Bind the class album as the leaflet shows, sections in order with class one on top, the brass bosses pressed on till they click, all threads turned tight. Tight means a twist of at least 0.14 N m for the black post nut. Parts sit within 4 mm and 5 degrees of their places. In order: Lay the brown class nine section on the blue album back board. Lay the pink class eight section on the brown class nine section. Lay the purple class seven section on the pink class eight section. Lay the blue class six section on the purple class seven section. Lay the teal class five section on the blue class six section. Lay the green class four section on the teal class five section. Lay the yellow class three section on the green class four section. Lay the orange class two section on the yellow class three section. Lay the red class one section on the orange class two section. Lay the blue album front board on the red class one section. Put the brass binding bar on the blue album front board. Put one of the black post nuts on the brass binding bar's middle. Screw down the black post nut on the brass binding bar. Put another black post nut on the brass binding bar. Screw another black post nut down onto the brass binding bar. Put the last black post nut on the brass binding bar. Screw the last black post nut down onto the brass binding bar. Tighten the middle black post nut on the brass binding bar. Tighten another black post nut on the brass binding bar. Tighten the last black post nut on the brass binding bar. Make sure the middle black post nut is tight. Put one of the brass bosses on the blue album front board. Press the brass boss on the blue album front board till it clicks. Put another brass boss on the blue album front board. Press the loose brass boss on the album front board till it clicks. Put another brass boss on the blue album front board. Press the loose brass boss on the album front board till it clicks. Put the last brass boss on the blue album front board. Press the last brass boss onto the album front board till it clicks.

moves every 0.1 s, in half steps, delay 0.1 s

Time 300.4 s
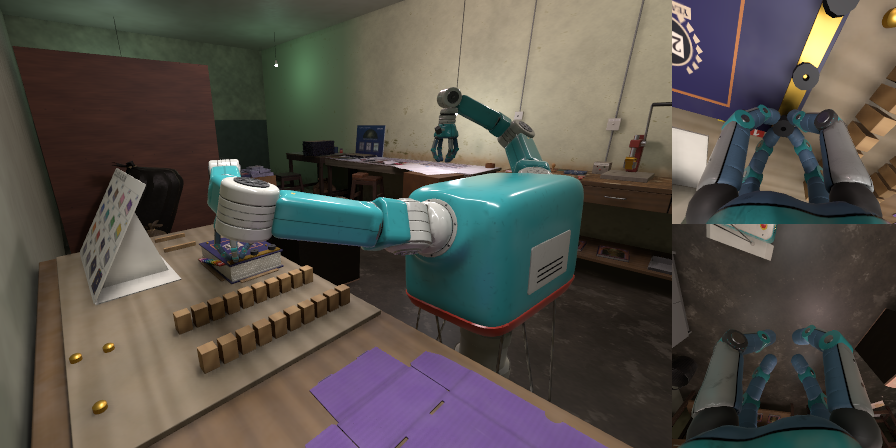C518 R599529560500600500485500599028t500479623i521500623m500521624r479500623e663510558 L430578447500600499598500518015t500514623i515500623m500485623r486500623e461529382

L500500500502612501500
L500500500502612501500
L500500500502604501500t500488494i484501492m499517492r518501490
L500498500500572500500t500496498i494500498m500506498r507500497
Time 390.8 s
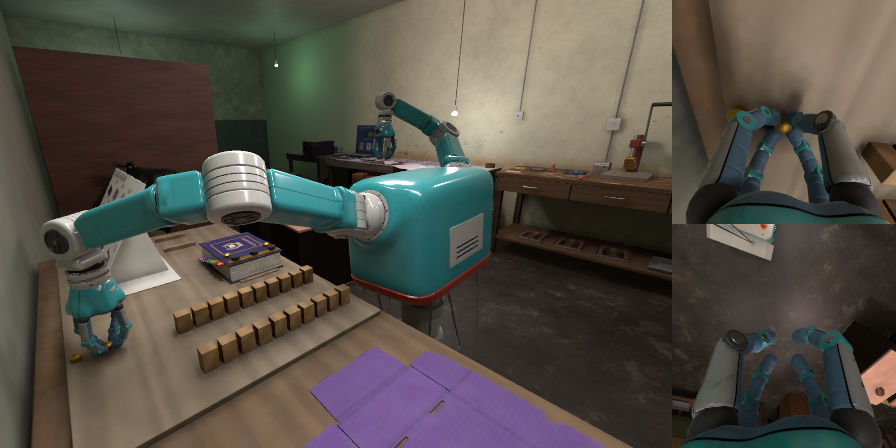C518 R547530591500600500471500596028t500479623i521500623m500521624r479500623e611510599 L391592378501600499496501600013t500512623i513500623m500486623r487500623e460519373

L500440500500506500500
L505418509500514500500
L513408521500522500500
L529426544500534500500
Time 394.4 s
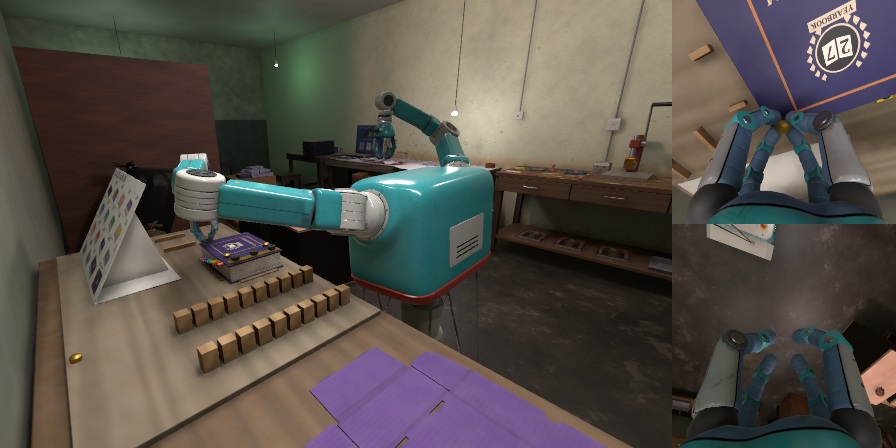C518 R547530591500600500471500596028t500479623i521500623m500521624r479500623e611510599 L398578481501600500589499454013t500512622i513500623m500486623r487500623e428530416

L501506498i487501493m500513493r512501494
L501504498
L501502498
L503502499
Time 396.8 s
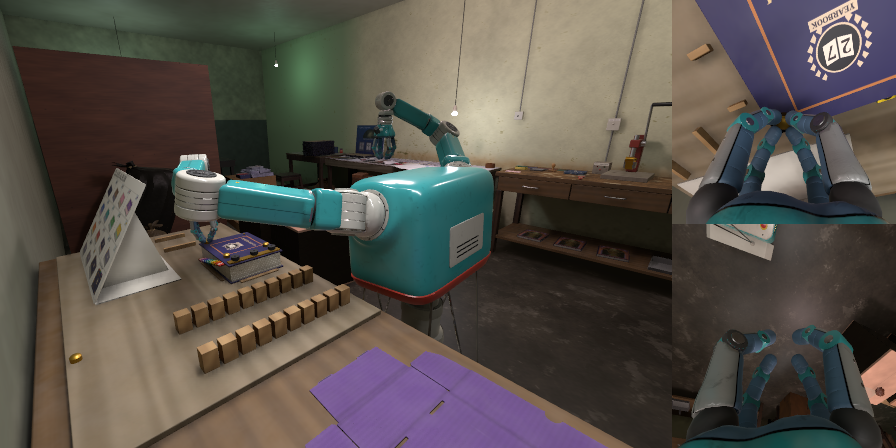C518 R547530591500600500471500596028t500479623i521500623m500521624r479500623e611510599 L398578481501600500589499454011t500512624i513500624m500487624r488500624e428530416

Lm500510495
hold
Li492500496m500507497
L501502498i492500496m500507496
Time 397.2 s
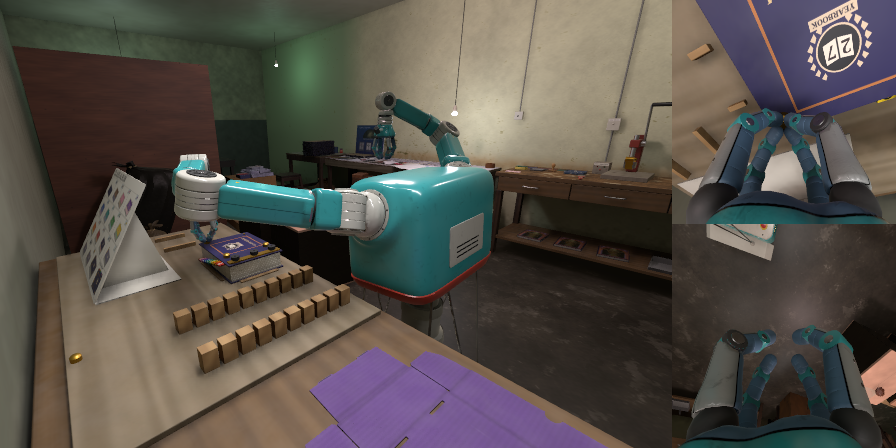C518 R547530591500600500471500596028t500479623i521500623m500521624r479500623e611510599 L398578481501600500589499454005t500508622i510500623m500490622r490500622e428530416

L501506498
L501510498
L501512498
L501516498t500497499
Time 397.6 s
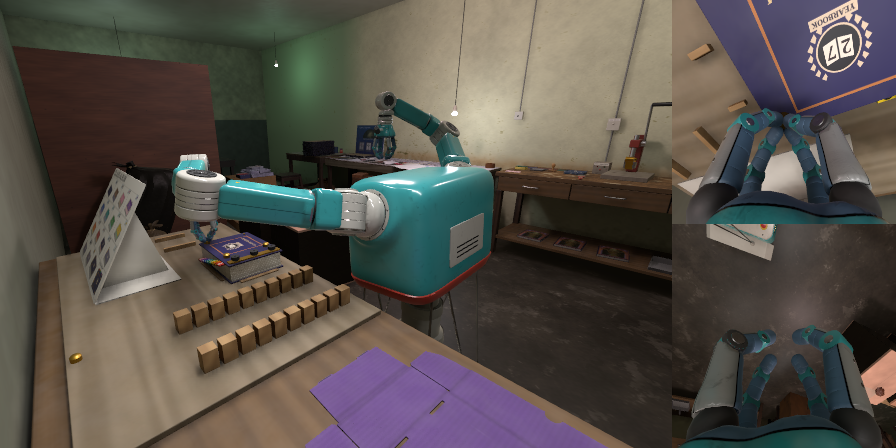C518 R547529591500600500471500596028t500479623i521500623m500521624r479500623e611510599 L398578481500600500589500454005t500508622i510500623m500490622r490500622e428530415

L501518498
L501518498
hold
hold
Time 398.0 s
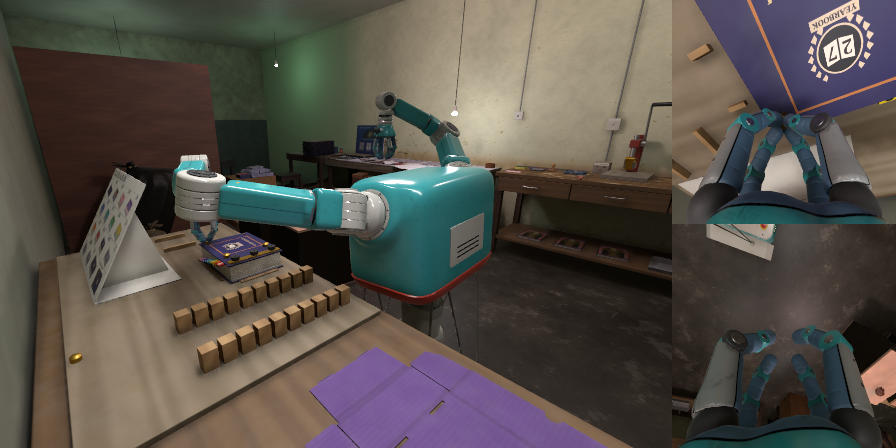C518 R547530591500600500471500596028t500479623i521500623m500521624r479500623e611510599 L398579481500600500589500454005t500508621i510500623m500490622r490500622e428530415

L501512498t500499499i496500498m500504498r503500498
L500506500t500500501i499500500m500501500r501500500
L500500500t500502500i502500500m500498500r498500500
L501494498t500503500i503500500m500497500r497500500
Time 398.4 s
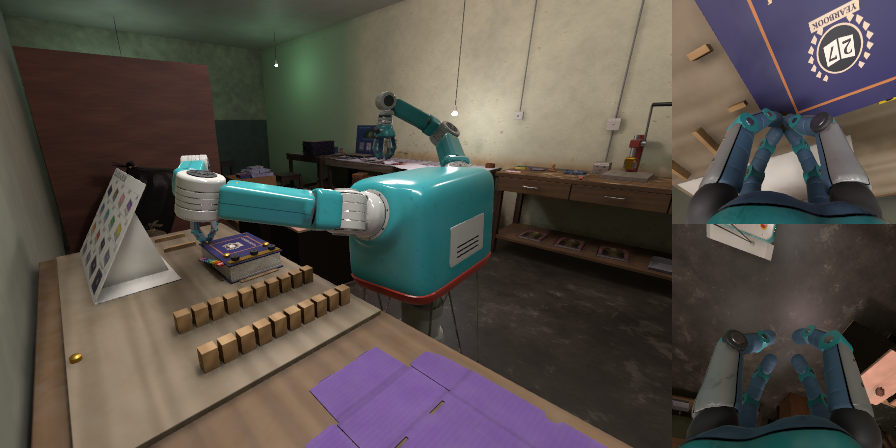C518 R547530591500600500471500596028t500479623i521500623m500521624r479500623e611510599 L398579481501600500589499454005t500508621i510500623m500489622r490500622e428530415

L501486498t500505500i504500500m500496500r496500500
L501478498t500508501i507500500m500494500r494500500
L500472500t500507501m500495501r494500501
L501468498t500505501i505500500m500495501r495500501
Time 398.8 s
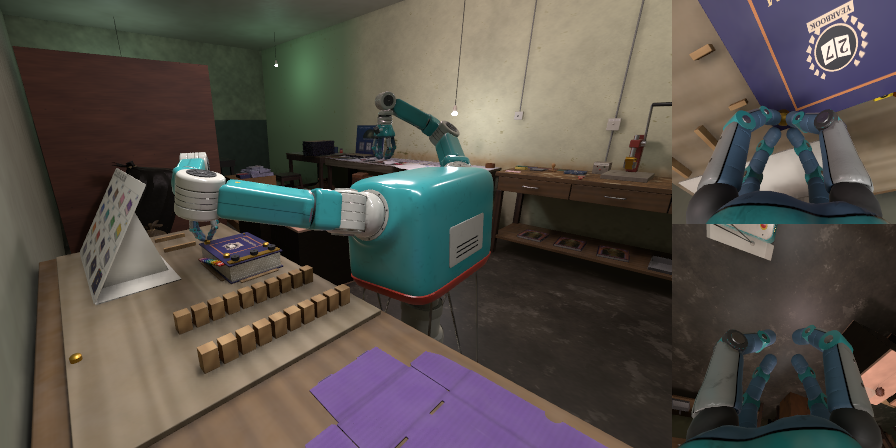C518 R547529591500600500471500596028t500479623i521500623m500521624r479500623e611510599 L398576481501600500589499454015t500514622i515500623m500485622r486500622e428530416

L509460489500492500500t500504501r496500501
L518458471500484500500
L536470443500472500500m500498500
L552486420500462500500m500499500
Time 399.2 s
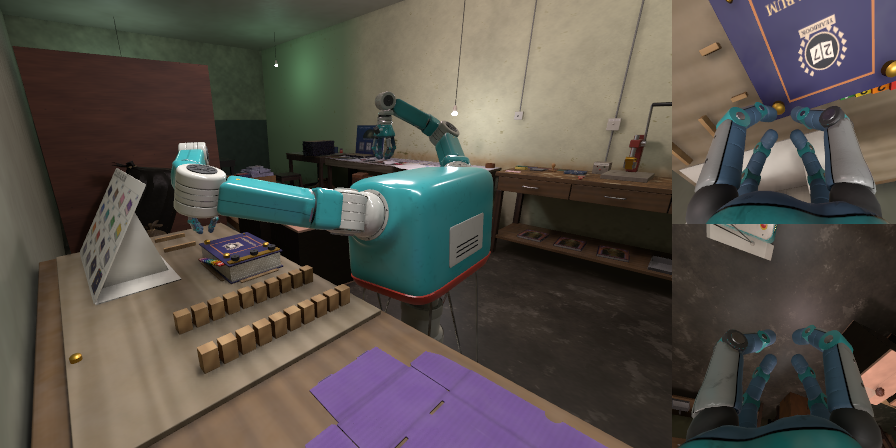C518 R547530592500600500471500596028t500479623i521500623m500521624r479500623e611510599 L400569479501600500591499460025t500520623i519500623m500481623r481500623e429527413

L562496406498458499500i501500500
L563498405498456499500
L562498406498456499500
L557496407500456500500
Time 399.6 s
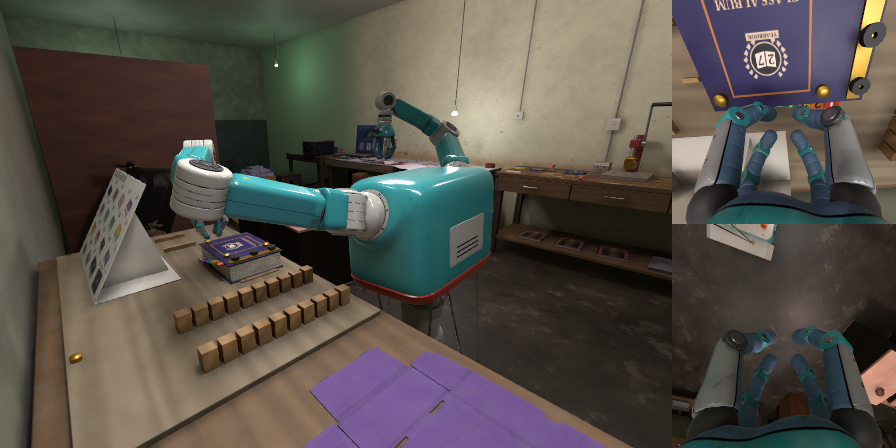C518 R547529591500600500471500596028t500479623i521500623m500521624r479500623e611510599 L412567460500600499599500489027t500520623i520500623m500480623r480500623e439523394

L546496402501456498500e583484419
L531496398501454498500e585488429
L499498400501452498500
L469498401498454499500
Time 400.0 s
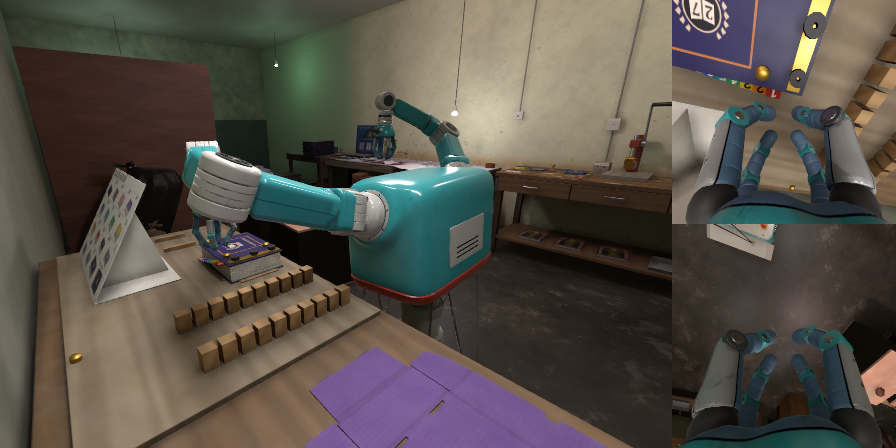C518 R547530591500600500471500596028t500479623i521500623m500521624r479500623e611510599 L421567439500600500598500522027t500520623i520500623m500480623r480500623e456519376

L449498404498456499500
L442498405498456499500
L440498409500458500500
L440498409499458502500
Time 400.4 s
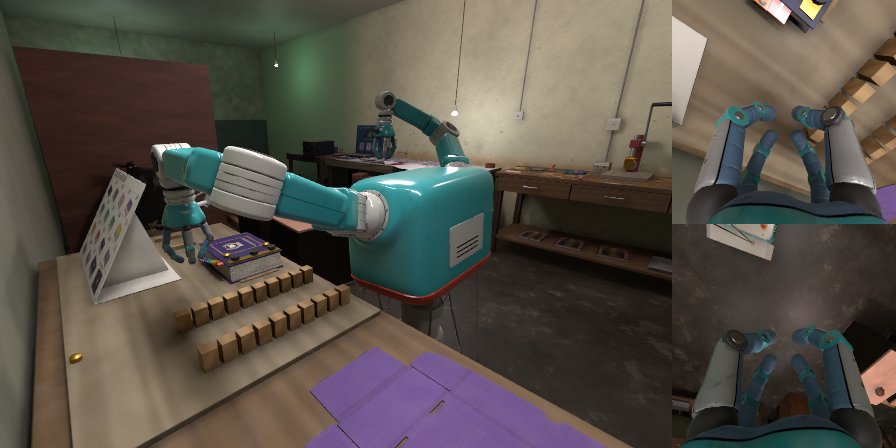C518 R547529591500600500471500596028t500479623i521500623m500521624r479500623e611510599 L414567421501600500587499550027t500520623i520500623m500480623r480500623e466517371

L440498409499456502500e498504499
L441498407499456502500
L440498409500458500500
L438498408498458499500
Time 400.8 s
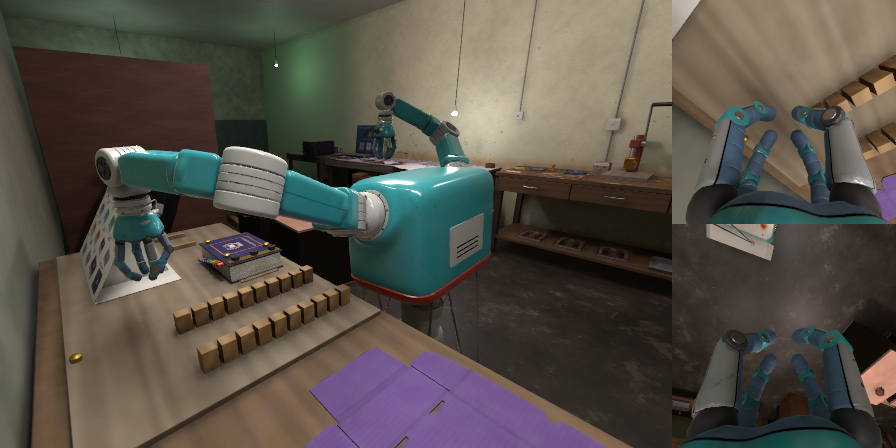C518 R547529591500600500471500596028t500479623i521500623m500521624r479500623e611510599 L400567398501600500563499578027t500520623i520500623m500480623r480500623e466517370

L438502408497456501500
L443512412499458502500
L455536430499464502500
L468560450499470502500
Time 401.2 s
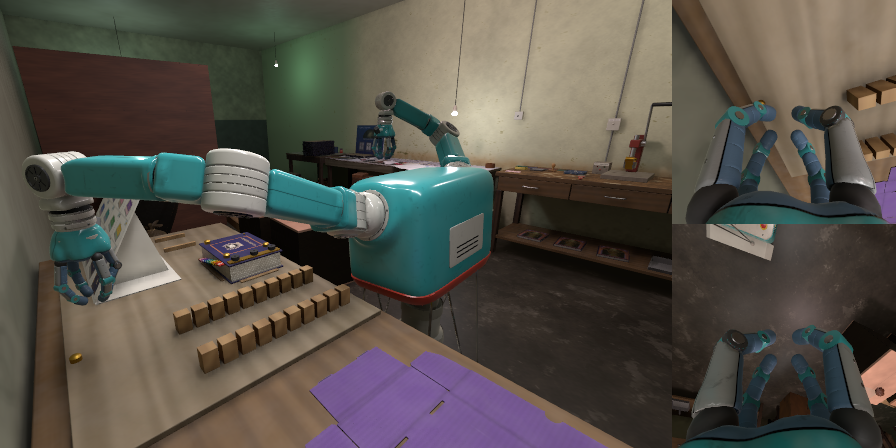C518 R547530591500600500471500596028t500479623i521500623m500521624r479500623e611510599 L387568379501600500535500594027t500520623i520500623m500480623r480500623e459518375

L483562474498480499500
L495546491
L503524499499498502500
hold
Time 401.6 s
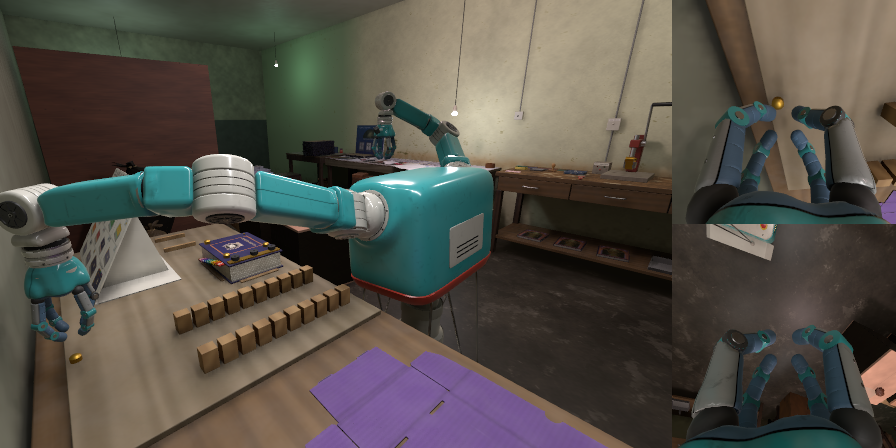C518 R547530591500600500471500596028t500479623i521500623m500521624r479500623e611510599 L382580372501600499521500598027t500520623i520500623m500480623r480500623e454521377

L501498498
hold
hold
L493502495
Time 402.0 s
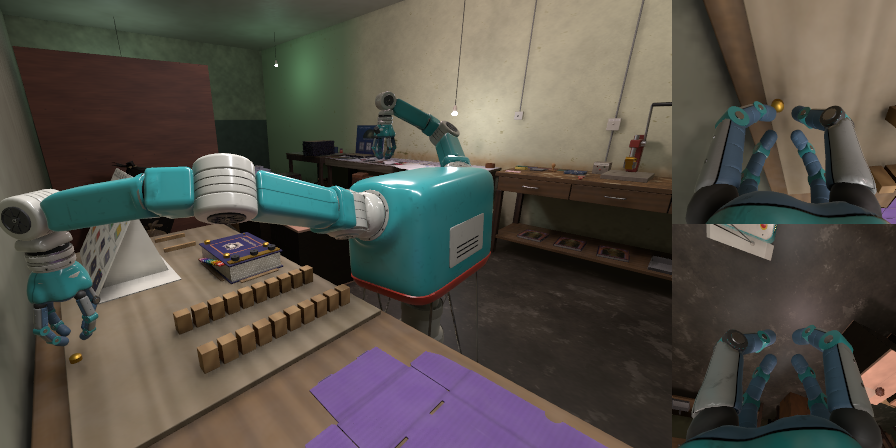C518 R547529591500600500471500596028t500479623i521500623m500521624r479500623e611510599 L382581372500600499521501598027t500520623i520500623m500480623r480500623e454520377

L489506491
L490514492
L497522497
L503528499
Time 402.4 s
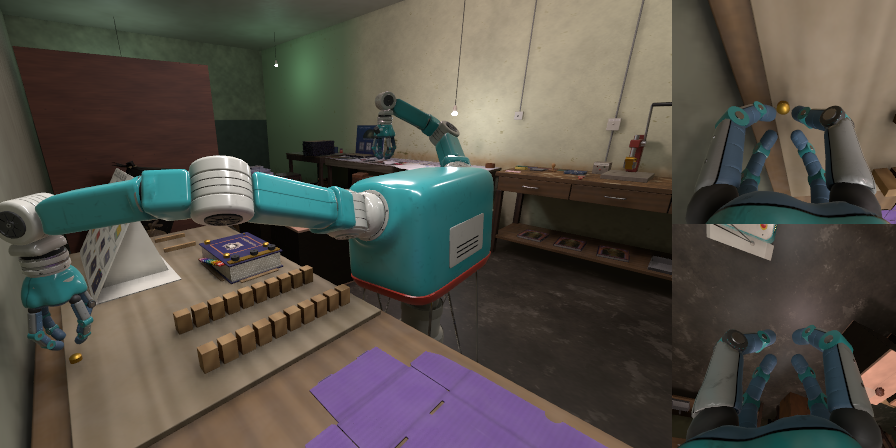C518 R547530591500600500471500596028t500479623i521500623m500521624r479500623e611510599 L381583371500600499521501598027t500520623i520500623m500480623r480500623e452522378

L502530501
L500528500
L501524498t500496500i497500500m500504500r504500500
L501516498t500495500i496500500m500505500r505500500
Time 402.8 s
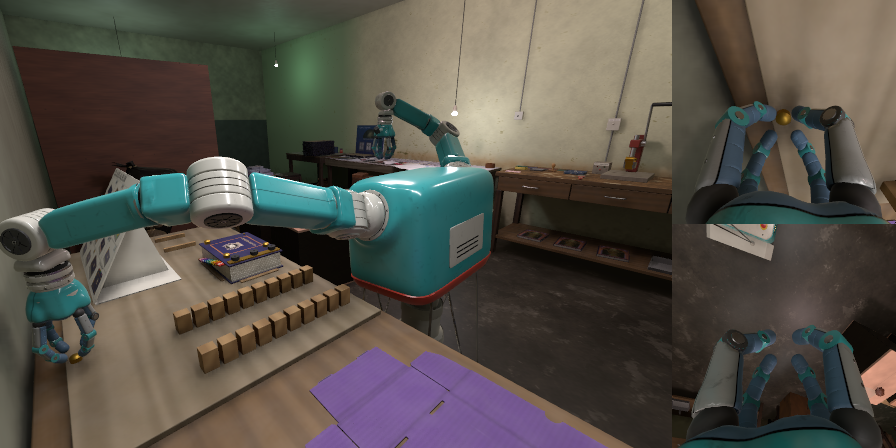C518 R547530591500600500471500596028t500479623i521500623m500521624r479500623e611510599 L381590371501600499521501598027t500520623i520500623m500480623r480500623e451522379

L501508498t500495500m500505500r505500500
L500502500t500495500i496500500m500505500r505500500
Lt500495500i496500500m500505500r505500500
Lt500498500i496500501m500506500r506500500
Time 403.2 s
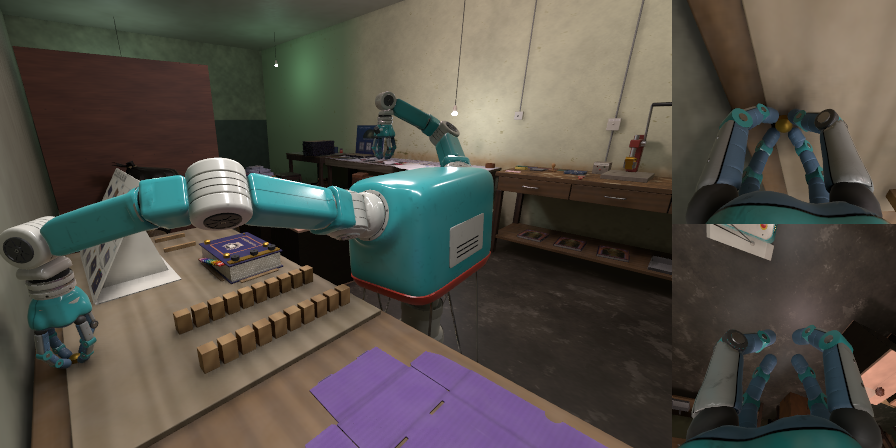C518 R547529591500600500471500596028t500479623i521500623m500521624r479500623e611510599 L381592371500600499521501598017t500515623i516500623m500484623r485500623e451523379

Lt500500499i495500500m500501499r501500499
L502502501t500495498i496500498m500506497r506500497
Lt500491496i491500495m500511494r511500494
Lt500489495i487500492m500515492r515500492
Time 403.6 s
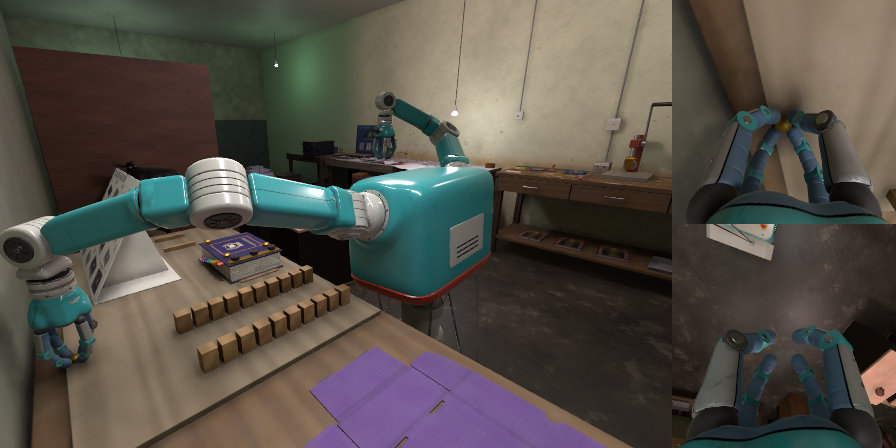C518 R547530591500600500471500596028t500479623i521500623m500521624r479500623e611510599 L381592371500600499521501598015t500514623i514500624m500485624r486500624e451523379

Lm500515492
hold
L500494500i489500494
L500488500
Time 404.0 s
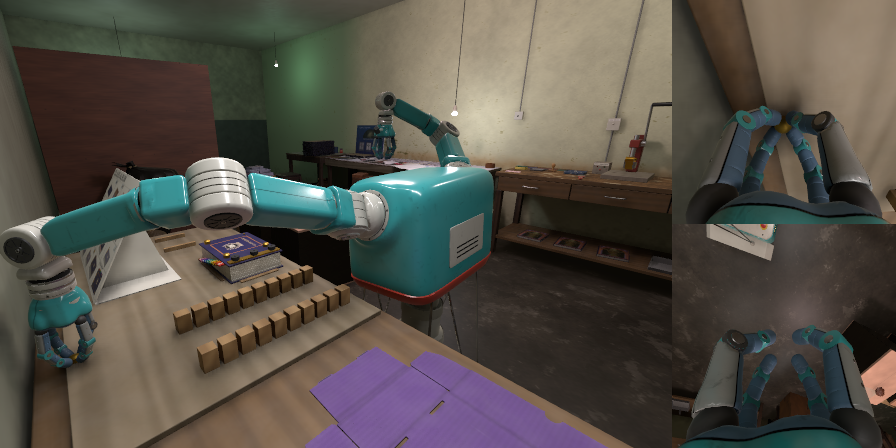C518 R547530591500600500471500596028t500479623i521500623m500521624r479500623e611510599 L381592371500600499521501598013t500512623i513500622m500486623r487500623e451523379

L501480498
L502472501
L504460510500508500500
L510452528500520500500
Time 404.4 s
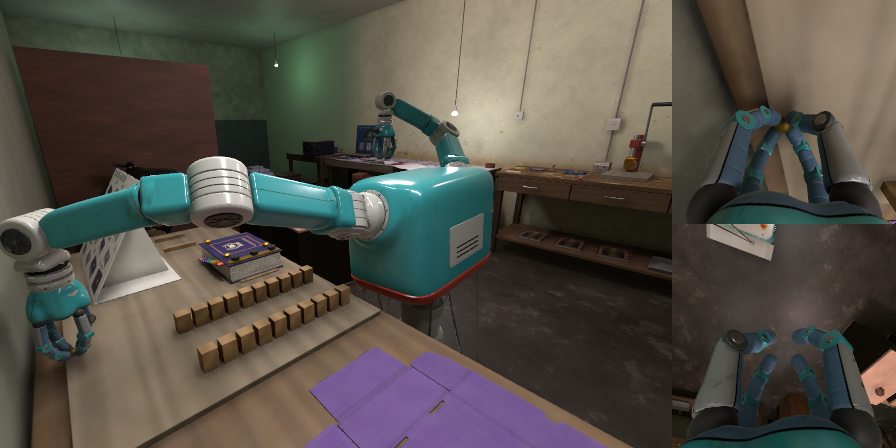C518 R547529591500600500471500596028t500479623i521500623m500521624r479500623e611510599 L381588371500600499521501598009t500510623i512500621m500488622r490500622e451522379

L522462558500534500500t500496498i495500498m500507497r506500497
L531476588500548500500t500495497i494500497m500508496r507500496e525492482
L527486582500544500500t500499502i502500504m500499503r499500503
L515492543m500500503
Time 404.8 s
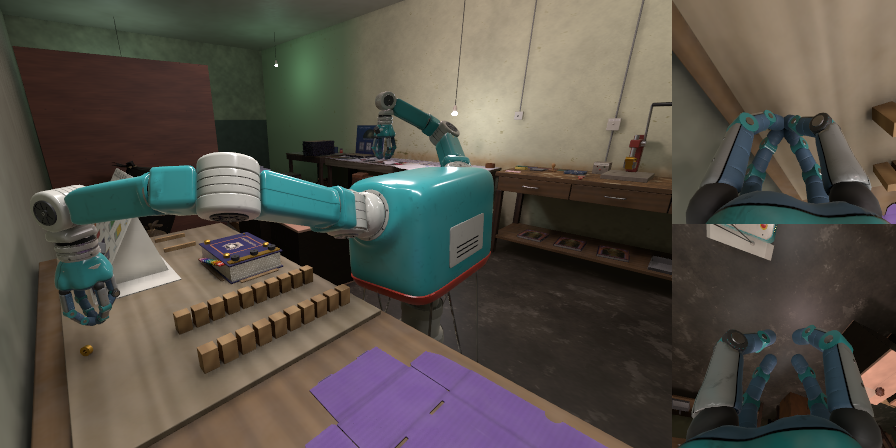C518 R547529591500600500471500596028t500479623i521500623m500521624r479500623e611510599 L385582383500600499543501590001t500507621i507500620m500493620r493500620e456520376

L505496509501504498500t500498501i500500502m500501502r501500502
L501498498t500495500i496500500m500505500r504500500
Li495500500m500506500r505500500
Li495500500
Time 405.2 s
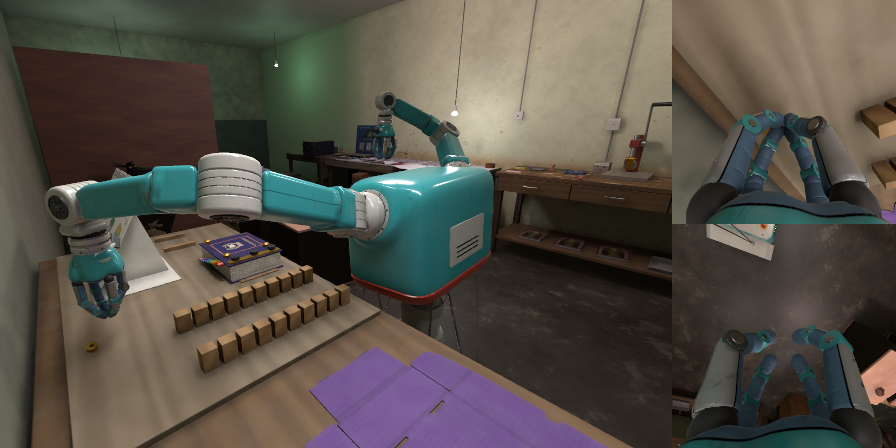C518 R547530591500600500471500596028t500479623i521500623m500521624r479500623e611510599 L386581388501600499552500586002t500507624i509500624m500492624r492500624e457520375

Lt500495498i496500498m500505497r505500498
Lt500492496i492500496m500509495r509500495
hold
hold
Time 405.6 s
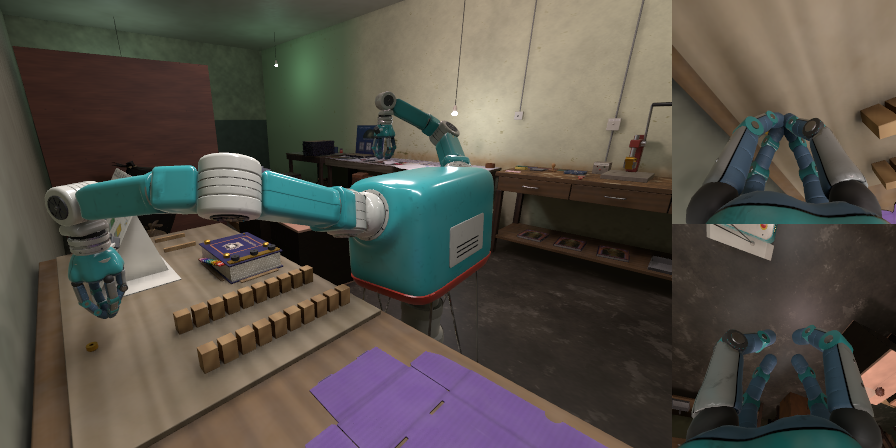C518 R547530591500600500471500596028t500479623i521500623m500521624r479500623e611510599 L386581388501600499552500586000t500506625i508500624m500493625r493500624e457520375

Li496500498r504500498
Lt500503501i507500502m500498500r496500502
L502496501t500525506i538500506m500479506r465500506
Lt500552503i566500498m500454504r433500498
Lt500557497i572500487m500442499r426500486
L501498498t500537494i554500480r447500482
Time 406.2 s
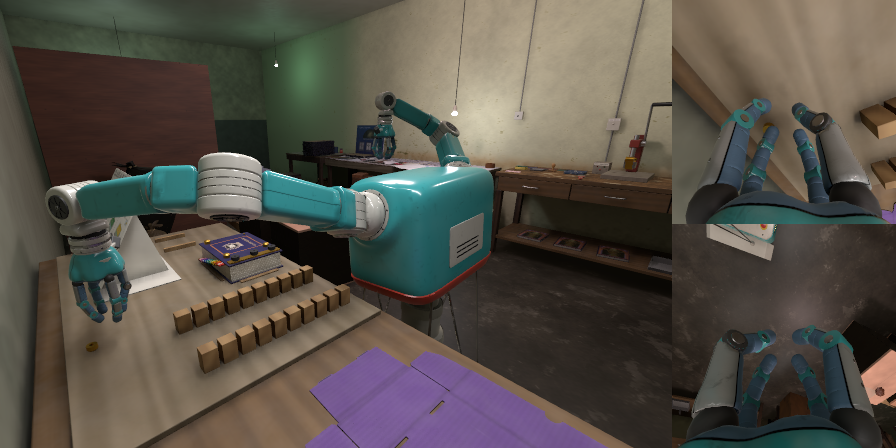C518 R547530591500600500471500596028t500479623i521500623m500521624r479500623e611510599 L386581388501600499552500586043t500531631i540500630m500475630r463500631e457520375

Lt500520494m500472493r472500485
Lt500509497i513500490r487500491
Lt500506498i507500494r491500493
Lt500497500m500502499r493500495
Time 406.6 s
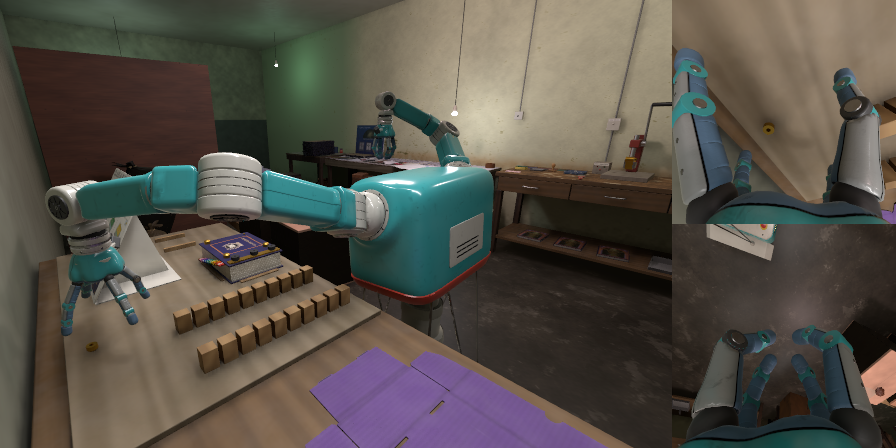C518 R547530591500600500471500596028t500479623i521500623m500521624r479500623e611510599 L386581388501600499552500586126t500571624i592500612m500430625r410500614e457520375

L499498497t500488500m500511500
L500496496500498500500t500488500
L500496494t500490499m500509499
L499496491500496500500t500493499m500509499
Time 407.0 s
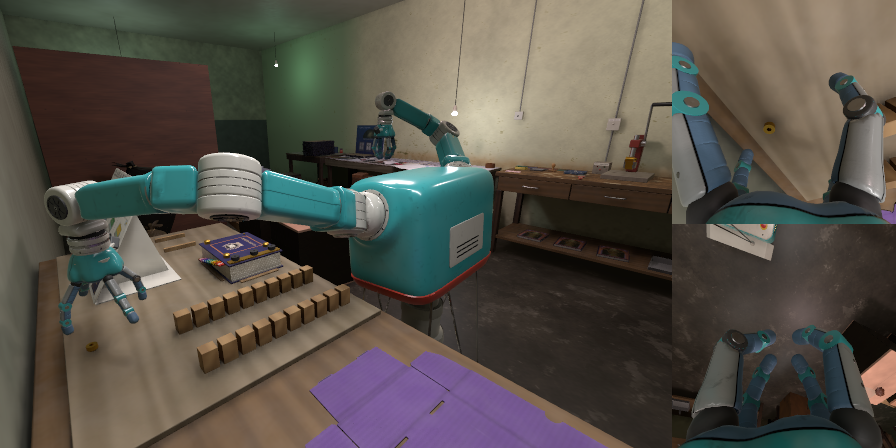C518 R547530591500600500471500596028t500479623i521500623m500521624r479500623e611510599 L386581388501600499551500586111t500562624i595500609m500438624r404500609e457520375

L499496491t500495499m500510499
L499496491500496500500t500495500m500511500
L497496490500496500500t500494500m500512499
L498496488500494500500t500493500m500512496
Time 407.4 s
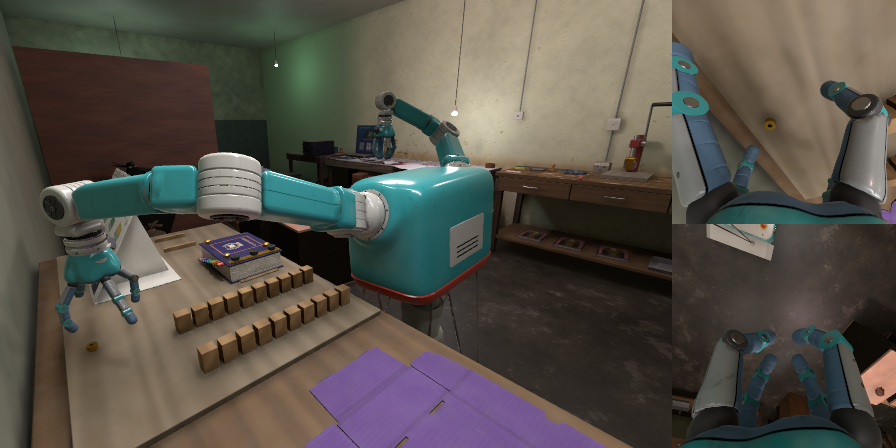C518 R547530591500600500471500596028t500479623i521500623m500521624r479500623e611510599 L386581386501600499549500587092t500555623i596500609m500449623r405500610e457520375

L496496488500494500500t500492500m500512493
L497496486500494500500t500492500m500514489
L497496486500494500500t500493498m500512492
L497494486500494500500t500492495m500511495
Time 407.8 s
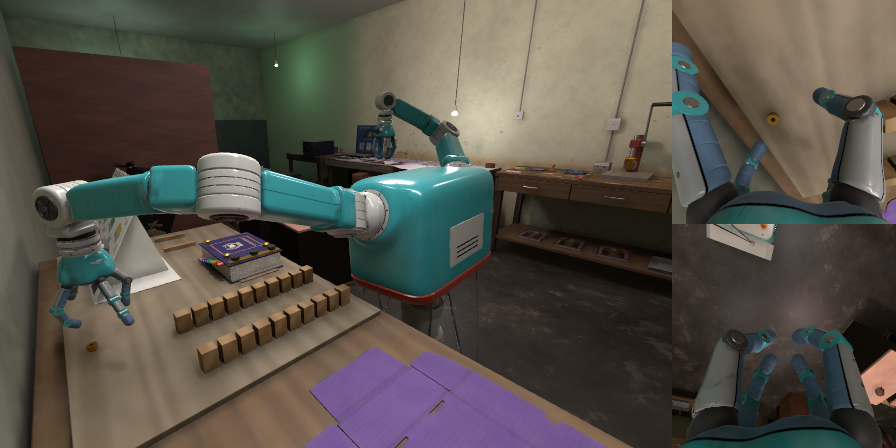C518 R547530591500600500471500596028t500479623i521500623m500521624r479500623e611510599 L385580384501600499545500589066t500545623i596500609m500465616r405500610e456520376

L497494486499494502500t500490492m500509498
L497496486499494502500t500488490
L498496484500494500500t500489493
L497498486500494500500t500492496m500502500
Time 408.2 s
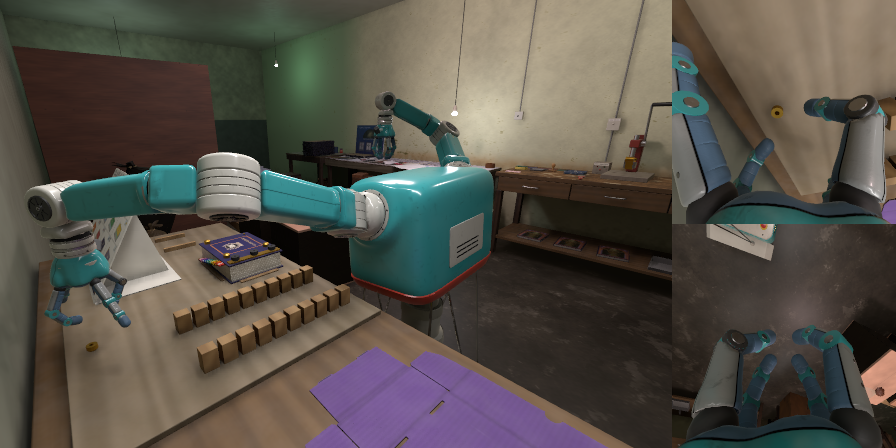C518 R547530591500600500471500596028t500479623i521500623m500521624r479500623e611510599 L384580381500600499541501591042t500533615i596500609m500477611r405500610e456520376

L498500488500494500500t500494499
L497502490500494500500t500495500
L497502490500494500500t500506502m500502499r499500499
L499504493500496500500t500498500m500501500
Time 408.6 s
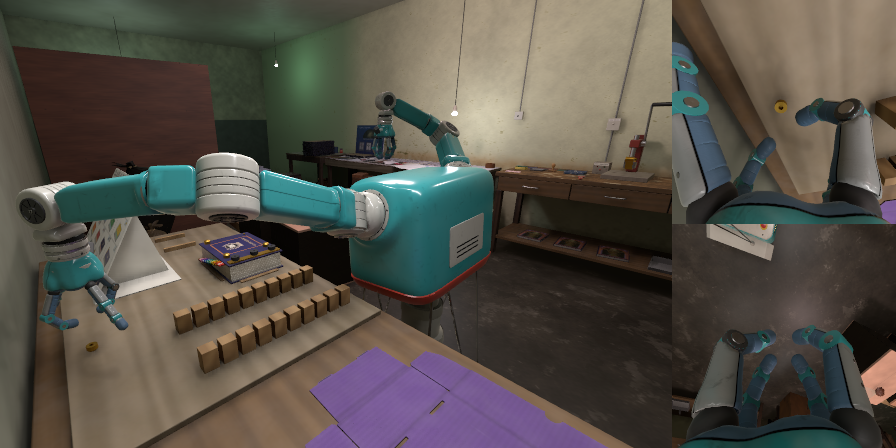C518 R547530591500600500471500596028t500479623i521500623m500521624r479500623e611510599 L384580378500600499537501593031t500523611i596500609m500478611r405500610e456520376

L500506496r498500498
L502506496500498500500m500499501r498500498
L501504498m500499500
L501504498500498500500
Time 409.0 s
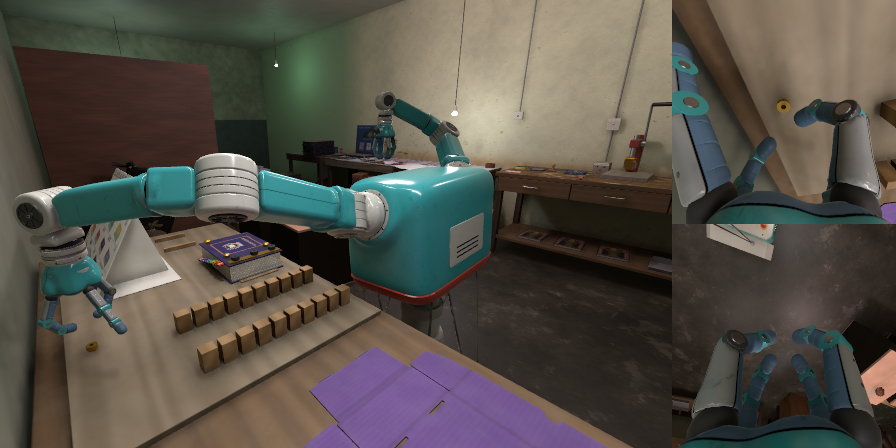C518 R547530591500600500471500596028t500479623i521500623m500521624r479500623e611510599 L384582377501600499535501594029t500522611i596500609m500479611r405500610e455520376

L501504498
L501504498500498500500
L500502500
L500502500
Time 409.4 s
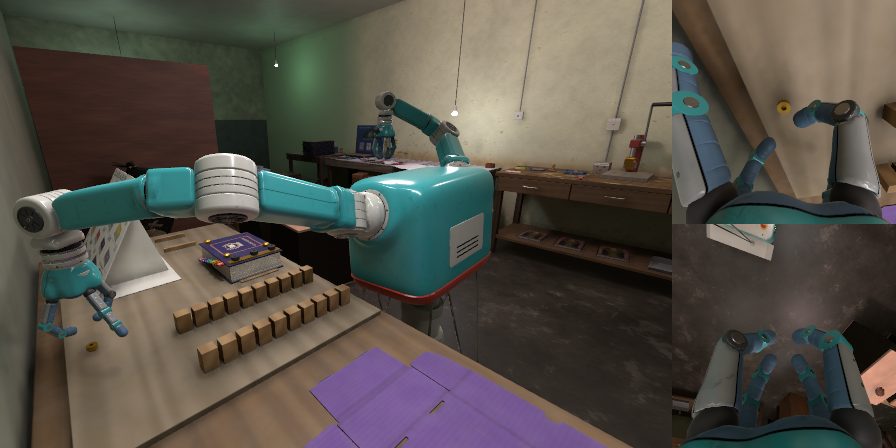C518 R547530591500600500471500596028t500479623i521500623m500521624r479500623e611510599 L384583377501600499534501594029t500521611i596500609m500479611r405500610e455520376

hold
hold
hold
L501510503
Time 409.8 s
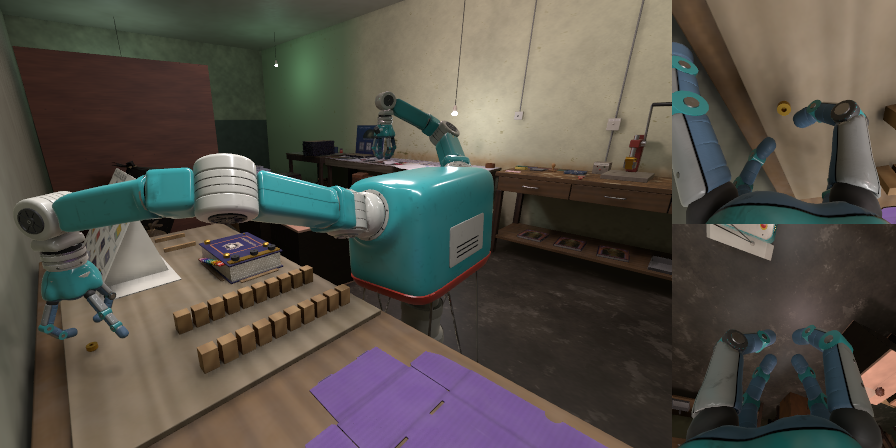C518 R547530591500600500471500596028t500479623i521500623m500521624r479500623e611510599 L383583377501600499533501594029t500521611i596500609m500479611r405500610e455520377

L500524504
L499534502
L500536500
L501532498
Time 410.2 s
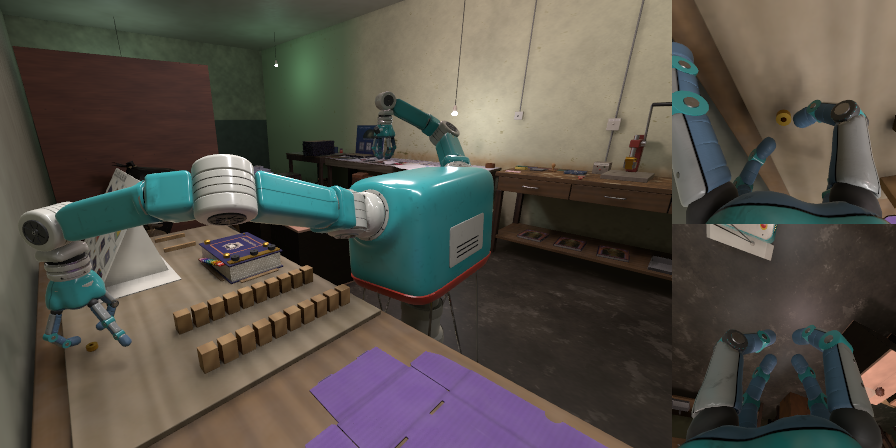C518 R547530591500600500471500596028t500479623i521500623m500521624r479500623e611510599 L383589378501600499533501594029t500521611i596500609m500479611r405500610e454521377

L503526499
L502518501
L500510500
hold
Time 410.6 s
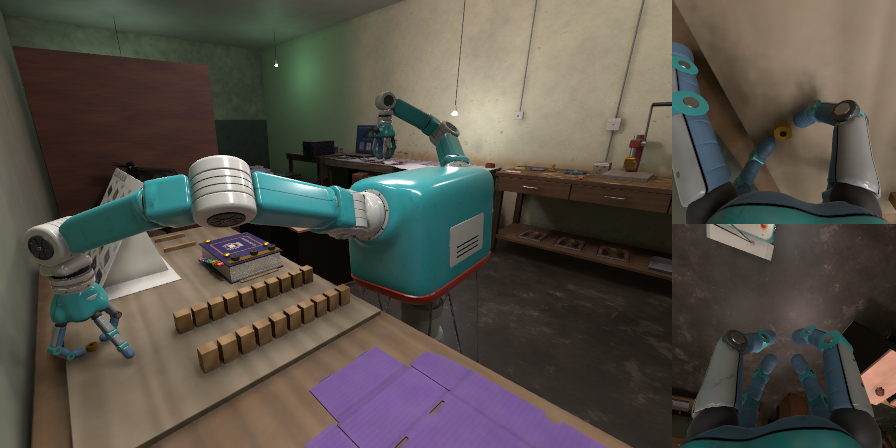C518 R547529591500600500471500596028t500479623i521500623m500521624r479500623e611510599 L383595378501600499533501594029t500521611i596500609m500479611r405500610e453522378

hold
Lt500496500m500504500
Lt500495500m500505500
Lm500505500
Lt500496500m500505500
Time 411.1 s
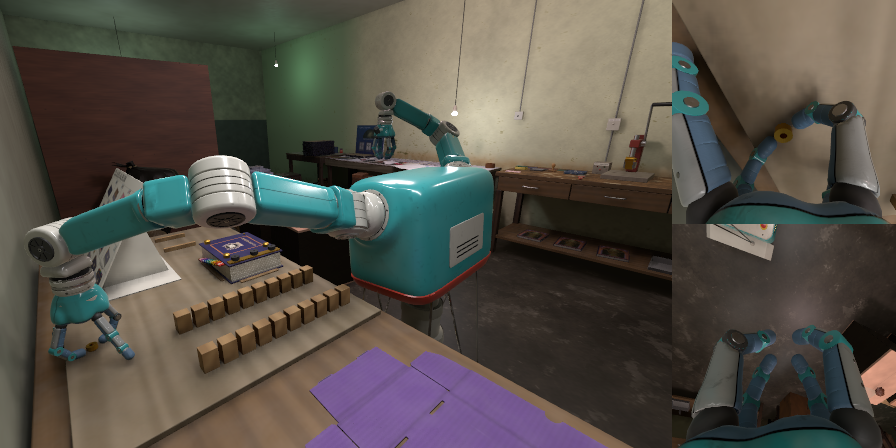C518 R547530591500600500471500596028t500479623i521500623m500521624r479500623e611510599 L383595378501600499533501594024t500518611i596500609m500481611r405500610e453522378

Lt500496500m500505500
Lt500496500m500505500
Lt500496500m500503500
Lt500499499m500503498r499500499
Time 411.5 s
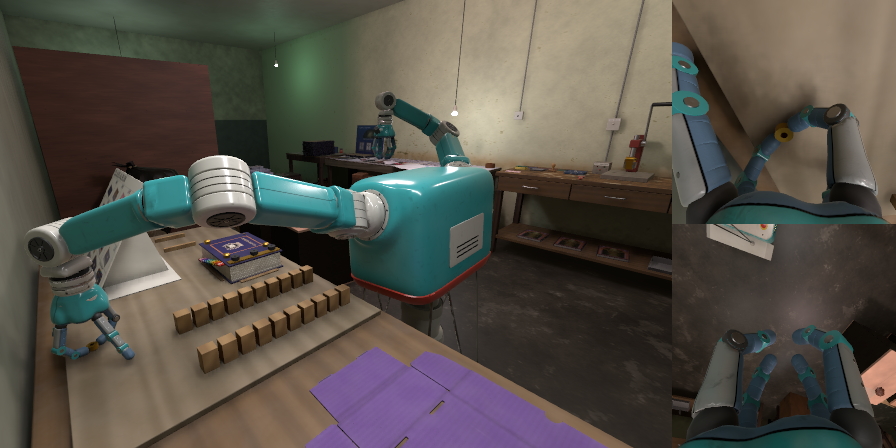C518 R547530591500600500471500596028t500479623i521500623m500521624r479500623e611510599 L383595378501600499533501594016t500514611i596500609m500485611r405500610e453522378

Lt500497497i498500502m500506495r501500501
Lt500496496i495500504m500508494r504500503
Lr506500505
Lt500495497i495500504m500508496r506500504
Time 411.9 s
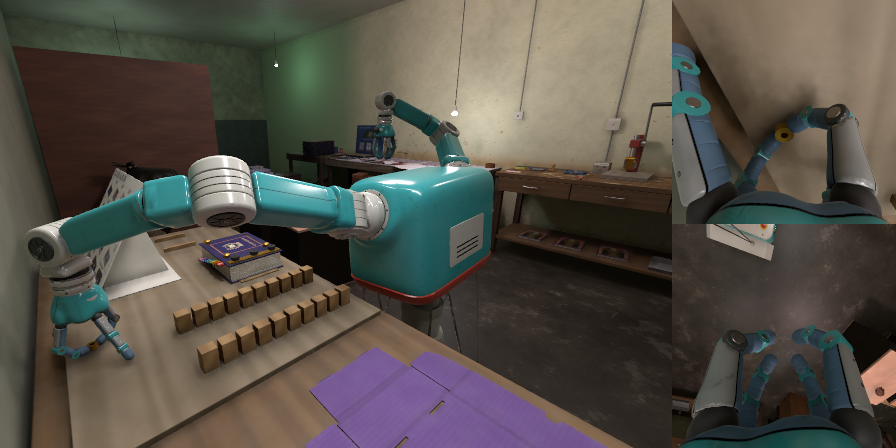C518 R547530591500600500471500596028t500479623i521500623m500521624r479500623e611510599 L383595378501600499533501594013t500513611i594500610m500487610r407500612e453522378

Li495500504r505500504
Li494500504r505500504
Li494500504r506500504
L500500500i494500504r503500502
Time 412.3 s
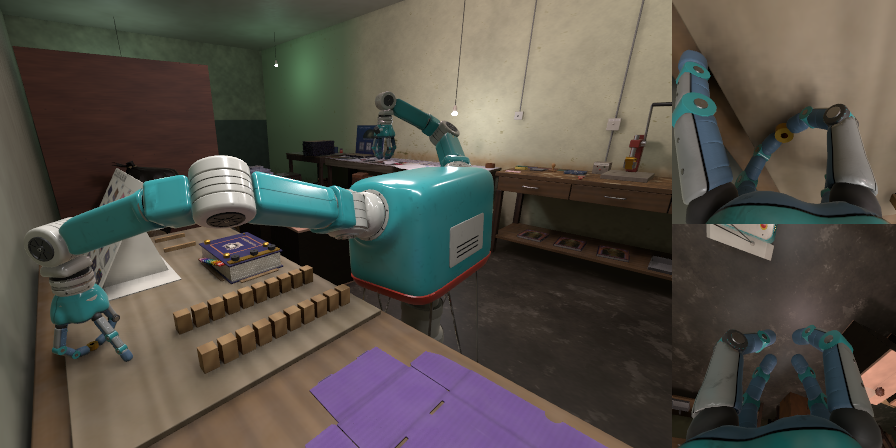C518 R547530591500600500471500596028t500479623i521500623m500521624r479500623e611510599 L383595378501600499533501594013t500513611i587500615m500487611r413500616e453522378

hold
Li494500503r503500502
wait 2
L503496499
L503492499
L501486498
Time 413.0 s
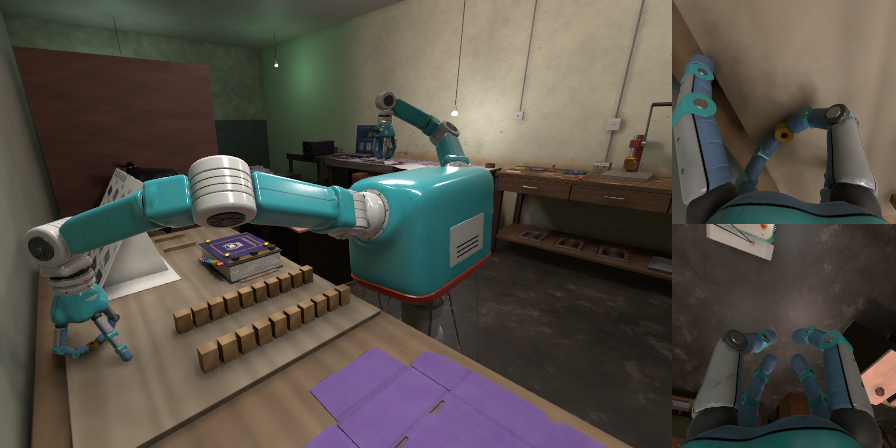C518 R547530591500600500471500596028t500479623i521500623m500521624r479500623e611510599 L383595378500600499533501594013t500513611i584500617m500487611r414500617e453522378

L500480500i496500502
L500474500
L501470498i497500502
L503456503
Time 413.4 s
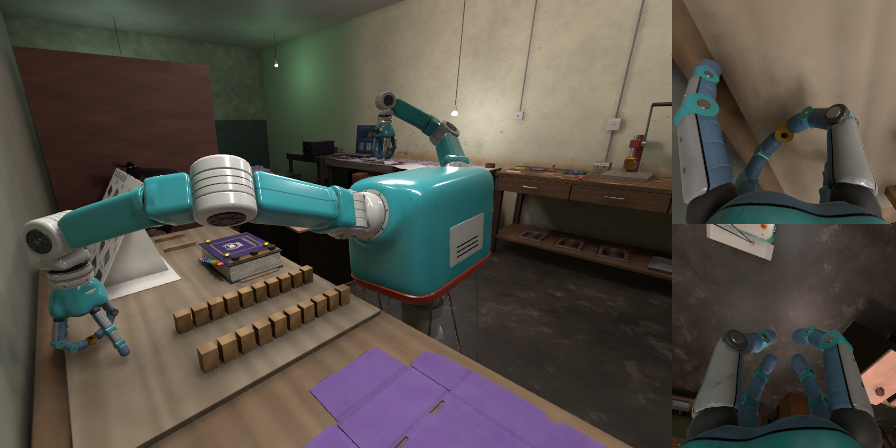C518 R547530591500600500471500596028t500479623i521500623m500521624r479500623e611510599 L383591378501600499534501594013t500513611i579500619m500487611r416500618e454521377

L506442511i497500502
L518436535
L533440563e526492483
L542454582
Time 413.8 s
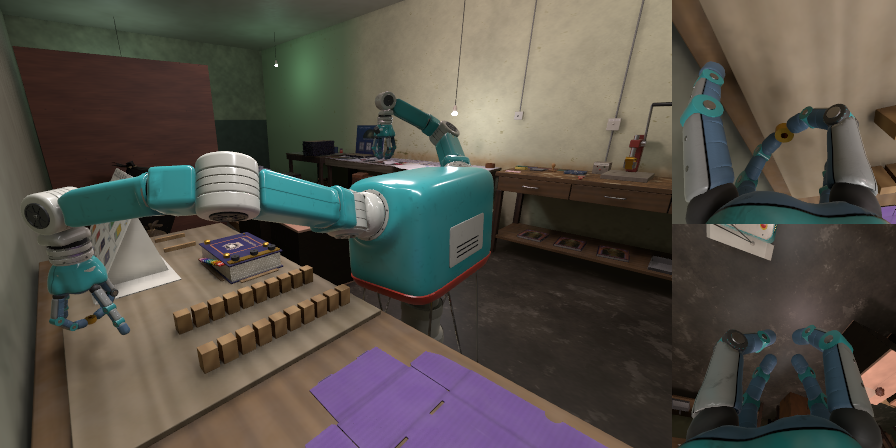C518 R547529591500600500471500596028t500479623i521500623m500521624r479500623e611510599 L385581381500600499533501594013t500513611i577500621m500487611r416500618e456519376

L545468592
L548476595
L549478598
L550478596
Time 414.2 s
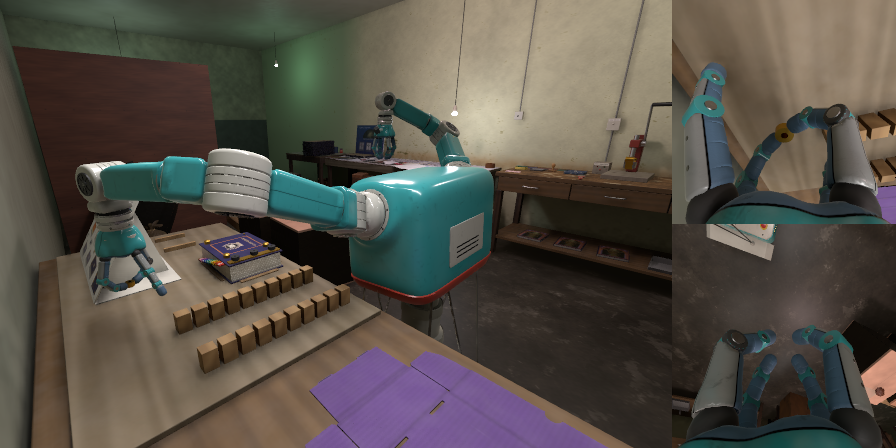C518 R547530591500600500471500596028t500479623i521500623m500521624r479500623e611510599 L394573400500600499533501594013t500513611i576500622m500487611r416500618e461518373

L548478595
L546478594
L546476594
L548476595501500498500
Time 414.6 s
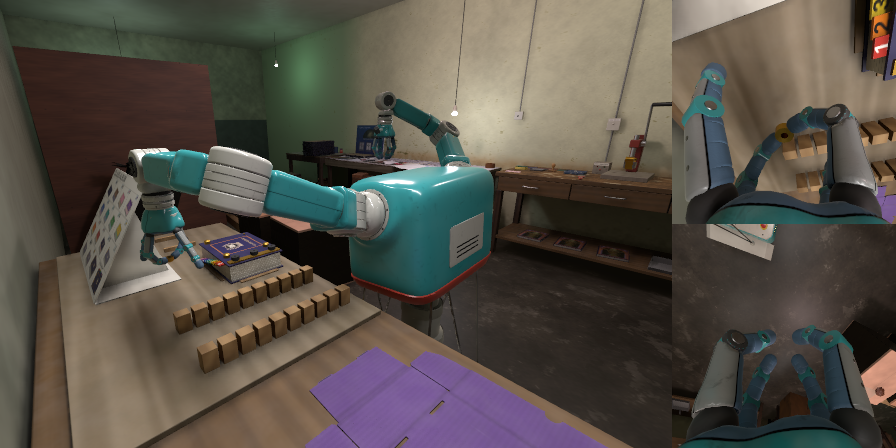C518 R547530591500600500471500596028t500479623i521500623m500521624r479500623e611510599 L404569421500600499533501594013t500513611i576500622m500487611r416500618e459517375

L548478595
L548478595
L547478592
L547478592
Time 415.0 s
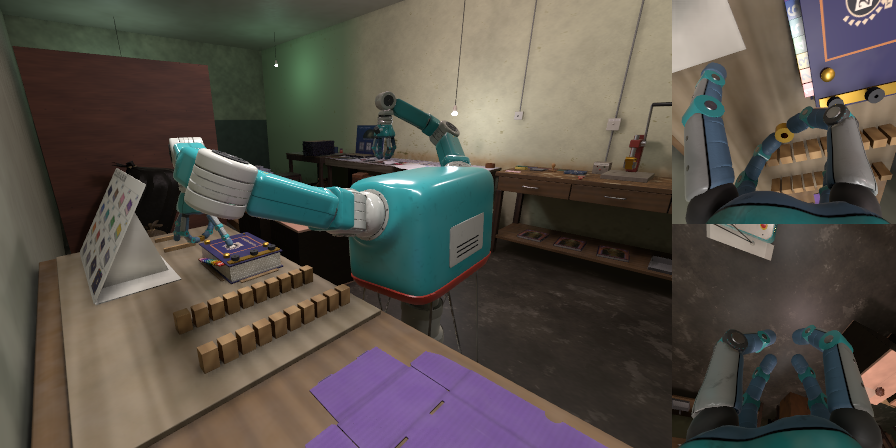C518 R547530591500600500471500596028t500479623i521500623m500521624r479500623e611510599 L414564442500600499533501594013t500513611i576500622m500487611r416500618e451519381

L548478595
L546476594e446506573
L548478595
L548476595
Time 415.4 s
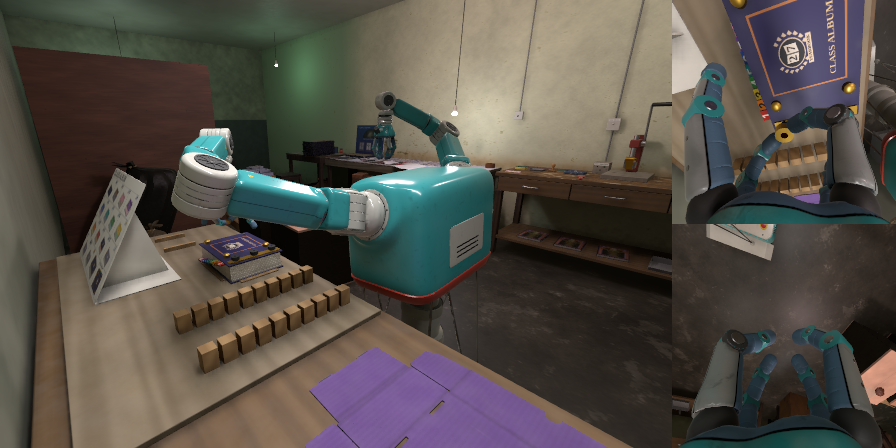C518 R547530591500600500471500596028t500479623i521500623m500521624r479500623e611510599 L424560463500600499533501594013t500513611i576500622m500487611r416500618e439521394

L547478592
L544478589
L540480581
L532484565500500500500
